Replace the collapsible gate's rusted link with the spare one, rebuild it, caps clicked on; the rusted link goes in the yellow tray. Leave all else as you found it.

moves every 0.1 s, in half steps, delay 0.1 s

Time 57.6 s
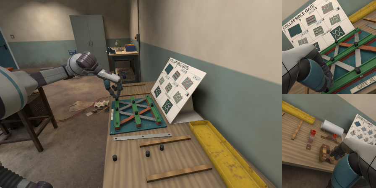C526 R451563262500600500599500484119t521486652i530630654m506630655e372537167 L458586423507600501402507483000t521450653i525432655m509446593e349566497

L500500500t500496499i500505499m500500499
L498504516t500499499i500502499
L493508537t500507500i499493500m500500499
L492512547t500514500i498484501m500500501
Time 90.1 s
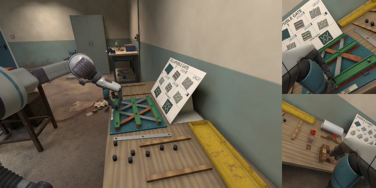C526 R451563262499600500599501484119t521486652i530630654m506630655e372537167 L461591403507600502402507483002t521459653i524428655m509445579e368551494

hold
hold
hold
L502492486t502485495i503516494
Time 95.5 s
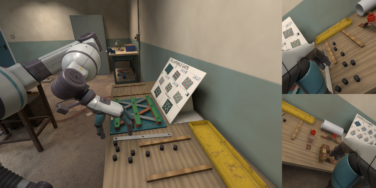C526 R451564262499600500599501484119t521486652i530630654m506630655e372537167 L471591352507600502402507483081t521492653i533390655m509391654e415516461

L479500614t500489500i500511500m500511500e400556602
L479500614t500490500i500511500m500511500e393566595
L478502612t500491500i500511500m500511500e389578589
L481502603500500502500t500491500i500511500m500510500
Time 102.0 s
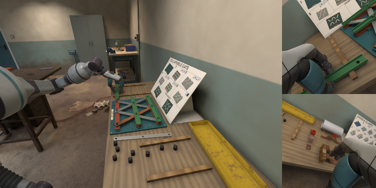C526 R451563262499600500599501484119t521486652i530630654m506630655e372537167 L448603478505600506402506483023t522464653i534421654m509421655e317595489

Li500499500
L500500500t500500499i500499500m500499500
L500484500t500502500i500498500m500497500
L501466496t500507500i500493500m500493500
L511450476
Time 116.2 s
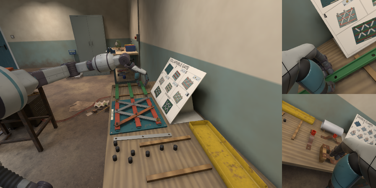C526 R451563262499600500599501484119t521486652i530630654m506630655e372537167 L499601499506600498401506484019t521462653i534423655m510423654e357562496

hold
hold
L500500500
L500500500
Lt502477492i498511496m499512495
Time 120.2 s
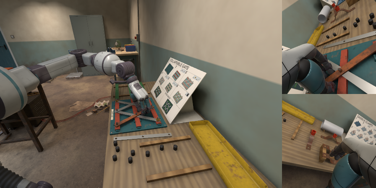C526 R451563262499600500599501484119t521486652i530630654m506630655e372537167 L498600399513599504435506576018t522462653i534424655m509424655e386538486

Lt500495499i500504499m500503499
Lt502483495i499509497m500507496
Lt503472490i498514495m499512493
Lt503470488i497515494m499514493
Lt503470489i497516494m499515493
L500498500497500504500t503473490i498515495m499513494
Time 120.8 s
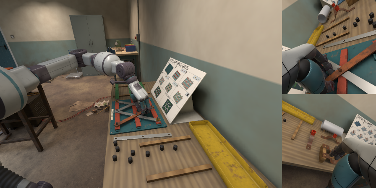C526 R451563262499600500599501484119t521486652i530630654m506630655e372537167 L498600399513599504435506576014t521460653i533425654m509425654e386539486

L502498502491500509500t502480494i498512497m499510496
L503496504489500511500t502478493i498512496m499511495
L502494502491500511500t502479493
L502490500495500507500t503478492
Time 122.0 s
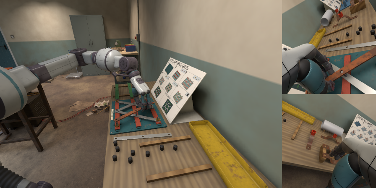C526 R451563262500600500599500484119t521486652i530630654m506630655e372537167 L498593399505600496435506575014t521460653i533426655m509426654e387537486

Lt503473490i498515495m499512495
L502498498t504470488i498516494m499514494
L508494483498494500500
L517492463498488500500i497516494
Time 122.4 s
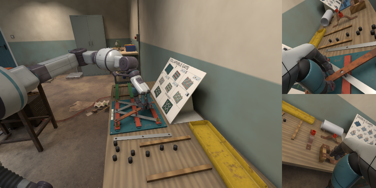C526 R451563262499600500599501484119t521486652i530630654m506630655e372537167 L499593399504600496434506575014t522460653i534426655m509426654e388536485

L532494435500482500500
L545496411500474500500e566452453
L553498394500470500500e581444437
L556500386498466500500e587438422
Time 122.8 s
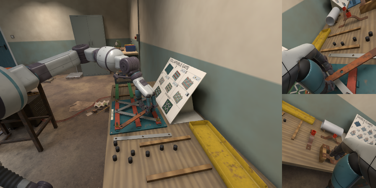C526 R451563262499600500599501484119t521486652i530630654m506630655e372537167 L507592384504600497423506563014t522460653i534426655m509426654e402526475

L557498382498464498500e589438410
L560498385498464498500
L573496394497462496500
L587498406499458496500
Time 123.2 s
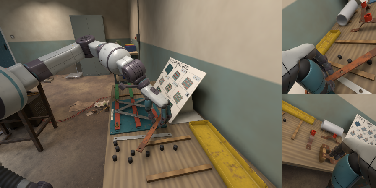C526 R451563262499600500599501484119t521486652i530630654m506630655e372537167 L520592359505600497409505541014t522460653i534426655m509426654e422513453

L603500426500460498500
L616498448498466498500e573512398
L626498479497470496500e566546421
L626500504499472496500e558560434
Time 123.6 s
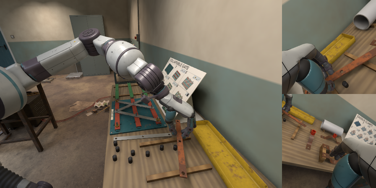C526 R451563261499600500599501484119t521486652i530630654m506630655e372537167 L543592345505600498401506515014t522460653i534426655m509426654e438514430

L605500513500474498500e545548442
L580500512500478498500e532536451
L568498509499482496500e530556466
L552508509499488496500e526576484
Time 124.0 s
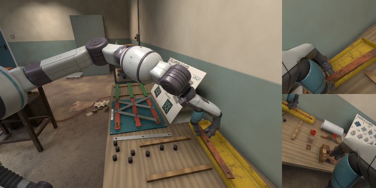C526 R451564262499600500599501484119t521486652i530630654m506630655e372537167 L564592347506600499400505497014t522460653i534426655m509426654e447525419

L536522511e516570496
L519522510e508544501
Le501516504
hold
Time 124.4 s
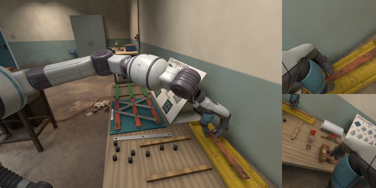C526 R452564262499600500599501484119t521486652i530630654m506630655e372537167 L571596348506600499400506493014t522460653i534426655m509426654e449536418

hold
hold
hold
hold
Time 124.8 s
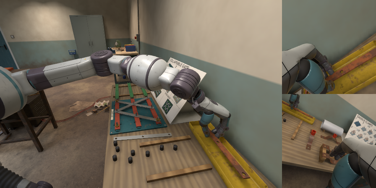C526 R451563262500600500599500484119t521486652i530630654m506630655e372537167 L570595348507600499400507494014t522460653i534426655m509426654e449535418

L500500500
hold
hold
hold
L500514500504500499500e504534501
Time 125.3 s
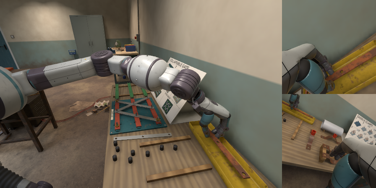C526 R451563262499600500599501484119t521486652i530630654m506630655e372537167 L571596348507600499400507494014t522460653i534426655m509426654e449535418

L500528500510500499500e510570499
L500536502e508562499
L502530502e504530499
L500514500500500500500e504514497
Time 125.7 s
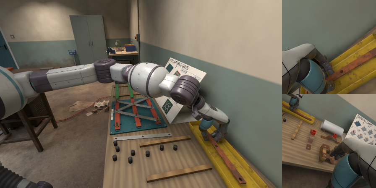C526 R452564262499600500599501484119t521486652i530630654m506630655e372537167 L571602348507600503400508494014t522460653i534426655m509426654e450546418

Le500506500
hold
hold
Lt502477492i498513495m499510496
Lt501492498i499504499m500503499
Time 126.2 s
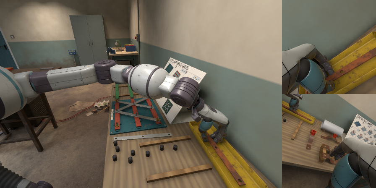C526 R451563262499600500599501484119t521486652i530630654m506630655e372537167 L570603348507600504400507494014t522460653i534426655m509426654e450547418

Lt500501500i500499500m500499500
L500498500
Lt500501500
L500496500i500500499m500500499
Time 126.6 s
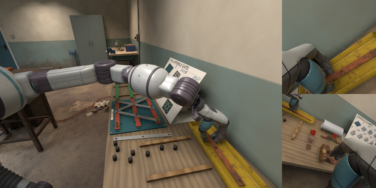C526 R451563262499600500599501484119t521486652i530630654m506630655e372537167 L571602348507600504400507494018t522462653i534424655m509424655e450547418

L500484500t500502500i500497500m500497500
L498472500t500505500i500493500m500494500
L492466499t500504500
L482466498
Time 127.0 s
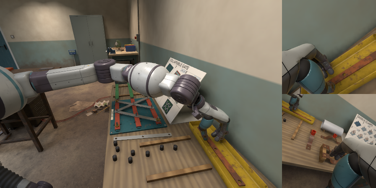C526 R451563262499600500599501484119t521486652i530630654m506630655e372537167 L570598348507600503400508494025t521465653i534420655m509420654e450544419

L459470495i500500499e491490525
L436476490i500501500
L420480486
L418478487
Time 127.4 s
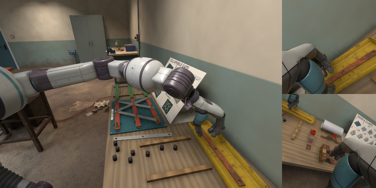C526 R451563262499600500599501484119t521486652i530630654m506630655e372537167 L560592346508600503401508494027t521466653i534418655m509418654e446541427

L434482488
L455490492e492498517
L479498497e497500506
hold
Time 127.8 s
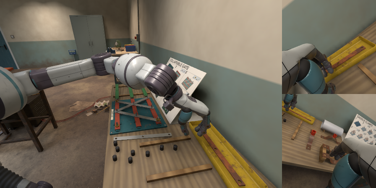C526 R451564262499600500599501484119t521486652i530630654m506630655e372537167 L547589344508600503401508494027t521466653i534419655m509418654e444540432

hold
L498502500
hold
hold
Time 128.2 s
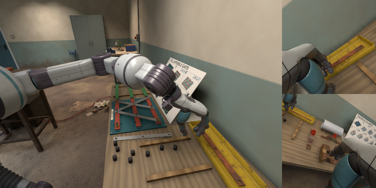C526 R451563262499600500599501484119t521486652i530630654m506630655e372537167 L547589344507600503400507494027t521466653i534419655m509418654e444539432

hold
L500498498
hold
hold
hold
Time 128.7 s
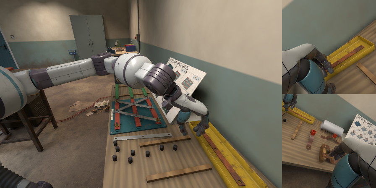C526 R451563262499600500599501484119t521486652i530630654m506630655e372537167 L547589344507600503400507494027t521466653i534419655m509418654e444539431

Lt500501501i500497501
Lt500511503i499485503m499508495
Lt500526503i497472503m498525472
Lt500540499i493461498m499527452
Lt501533497i490468495m500516451
Lt501523496i493480495m501503469
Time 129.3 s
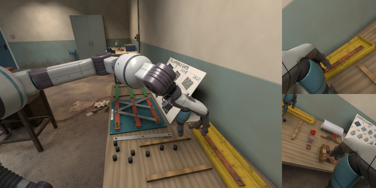C526 R451563262499600500599501484119t521486652i530630654m506630655e372537167 L547589344507600503400507494063t521498655i529383657m507446615e444539431

Lt500511497i495492497m501499486
hold
hold
Lt500501500
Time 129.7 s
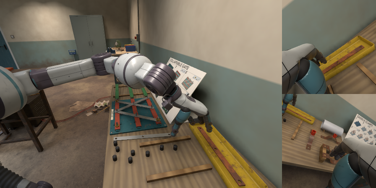C526 R451563262499600500599501484119t521486652i530630654m506630655e372537167 L547589344507600503400507494085t522513652i522370653m508446593e444539431

L492500503500506500500t500491502i500510502
L477502507502522502500t500487502i499513502
L459504513502538502500t500485501i500515501
L444504519500552502500t500488500i500512500e461520572
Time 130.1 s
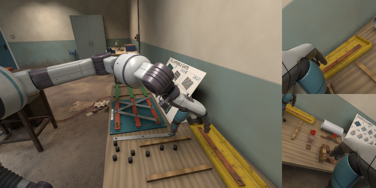C526 R451563262499600500599501484119t521486652i530630654m506630655e372537167 L544589345507600504400507505070t522504653i521381654m508446593e441539437

L434506521498560502500t500490500i500511500
L430508521499564504500t500490500i500510498
L430504521499566504500t500490496i500510492
L430506521499564506500t501489489i502510487e459522554
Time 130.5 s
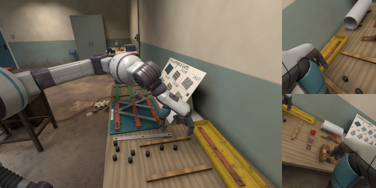C526 R451563262500600500599500484119t521486652i530630654m506630655e372538167 L529591349507600501412505548049t522490653i522396653m508446593e431543453

L432508521499564506500t502490484i503509484e464528545
L432510519501564506500t502492484i503509488e474526532
L438510518501564506500t501493490i502509494
L446510515499564506500t500492496i501510499e488504514
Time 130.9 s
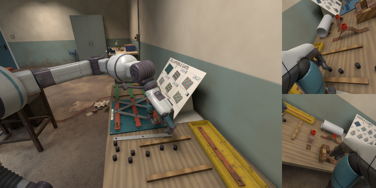C526 R451563262499600500599501484119t521486652i530630654m506630655e372537167 L514592353505600500444503583029t524477636i525410635m508446593e424548461

L455510514499562506500t500490498i500505500e500498500
L465510511501558506500i500504500e507510493
L467522508501548506500t500495500e507510493
L463540511501526504500t501504500i501505499m500500499e491498509
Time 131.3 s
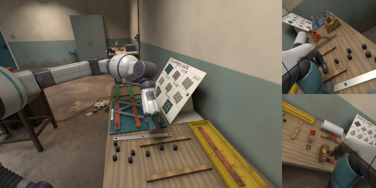C526 R451563262499600500599500484119t521486652i530630654m506630655e372537167 L504595356501600498489502599014t524466633i526418635m508446593e424549461

L463548511t500504500i500501500e482500518
L475544507t500500499e489508511
L490532503t500498500i500501500
L500518500t500492498i501507497m500500497
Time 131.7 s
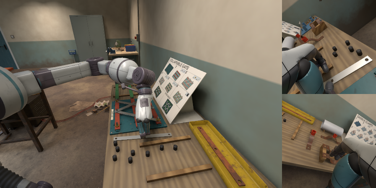C526 R451563262500600500599500484119t521486652i530630654m506630655e372537167 L498604357501600499492501600016t524468633i526419635m508446592e421550464

Lt500499500i500499500m500500501
Lt500499501
Lm500500502
hold
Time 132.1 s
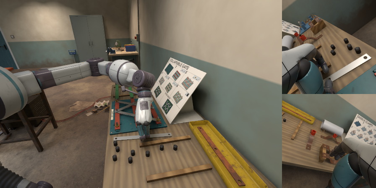C526 R451563262499600500599501484119t521486652i530630654m506630655e372537167 L499605357500600499492501600013t524465633i526419635m508446593e421550464

L506500501
L510500501
L512500500
L512500498
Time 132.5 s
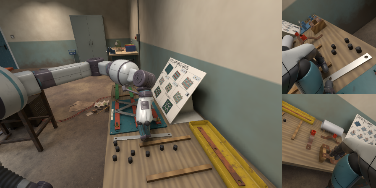C526 R451563262499600500599501484119t521486652i530630654m506630655e372537167 L500605357500600499492501600013t524465634i526418635m508446593e422550463

L512500498
L510502501
L506506501
L502510500e502492498
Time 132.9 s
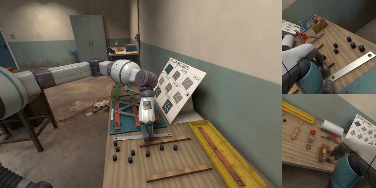C526 R451563262499600500599500484119t521486652i530630654m506630655e372537167 L502605357500600499492501600013t524465634i526418635m508446593e423550462

L500510498e496486503
L498508500e496488503
L498510500
L500508500
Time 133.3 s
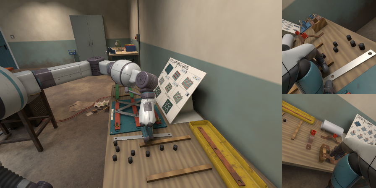C526 R451563262499600500599501484119t521486652i530630654m506630655e372537167 L502607357500600499492501600013t524465634i526418635m508446593e423548462

L500508500
L500500500
hold
hold
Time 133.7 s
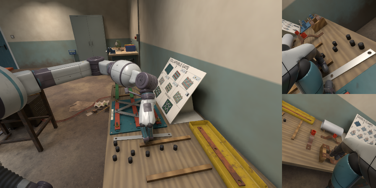C526 R451563262499600500599501484119t521486652i530630654m506630655e372537167 L502608357500600498492502600013t524465634i526418635m508446593e423548462

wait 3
L500502500496498501500t500497500i500502501
L500504502494498501500t500494500i501504501
Li501505500
L500502500498500500500t500497500i501506500
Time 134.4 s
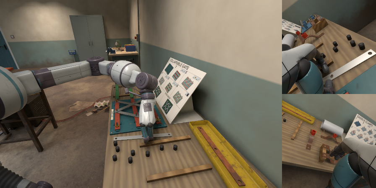C526 R451563262500600500599500484119t521486652i530630654m506630655e372537167 L502608357500600496491504600008t524462634i526420636m508446593e423549462

Li500506500
Li500505500
Lt500498500i501505500
Lt500497500i500501500
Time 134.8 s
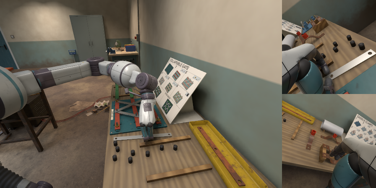C526 R451563262499600500599501484119t521486652i530630654m506630655e372537167 L502608357500600495491505599003t524460634i527427636m508446593e422549463

Lt500496500
Lt500495500
hold
Lt500496500
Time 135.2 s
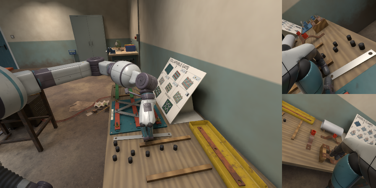C526 R451563262499600500599500484119t521486652i530630654m506630655e372537167 L502608357500600495491505600000t524454634i527427636m508446593e422549463

Lt500496500
Lt500496500
Lt500499500i500501500
Lt500499499i501504499m500500499
